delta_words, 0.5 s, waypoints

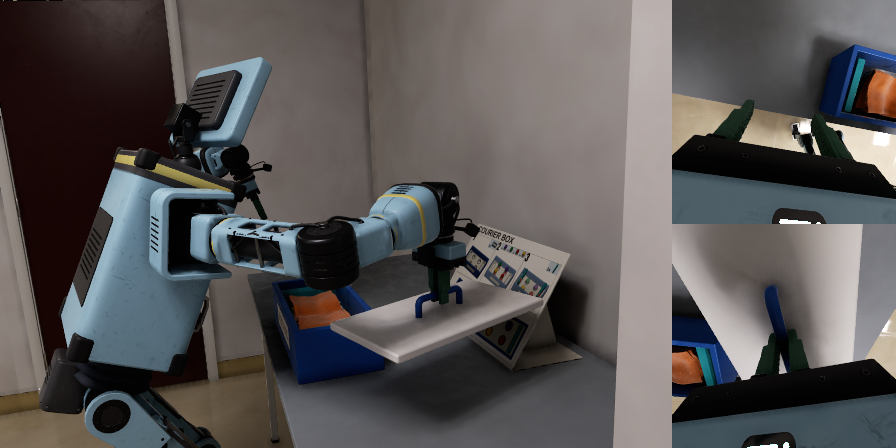R 195 370 1044, 0 100 0, 56 0 -83, 13. L -262 280 1696, 33 94 7, 23 -1 -97, 80. Base. Camera 591, -1 19 98, 100 6 0

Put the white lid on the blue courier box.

R left 125 up 1 away 143 ccw 33 close 13 L right 0 B500500500
